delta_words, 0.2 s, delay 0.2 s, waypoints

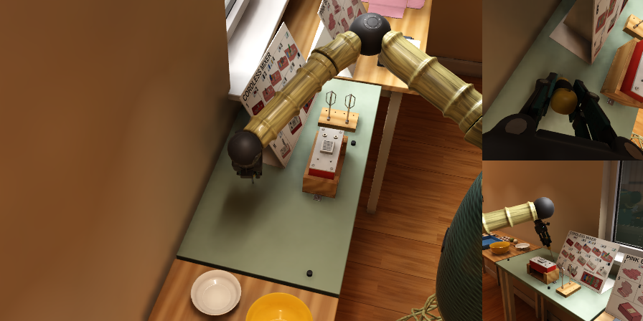R -19 1240 1090, 5 88 48, 100 -1 -7, 31. Base. Camera 1393, -3 74 67, 100 4 0

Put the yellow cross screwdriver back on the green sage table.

R left 2 down 31 near 31 tipaway 0 close 5 B500500500
